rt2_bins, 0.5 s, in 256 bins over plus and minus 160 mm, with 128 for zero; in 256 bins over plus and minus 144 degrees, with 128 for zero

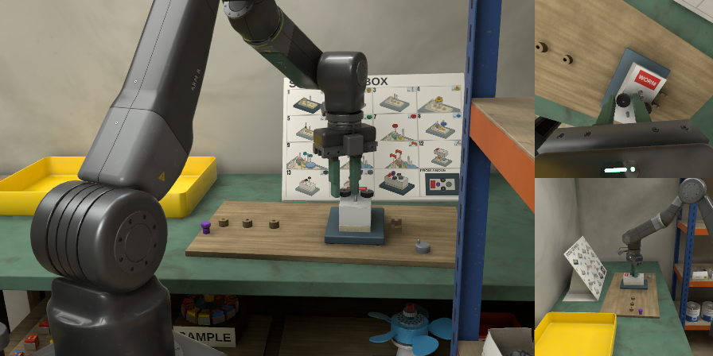R 621 15 96, 0 0 -100, 87 -50 0, 30. Base. Camera -322 -582 467, 73 61 -30, 63 -77 -4

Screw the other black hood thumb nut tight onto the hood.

0 128 128 128 128 128 185 186 128 128 128
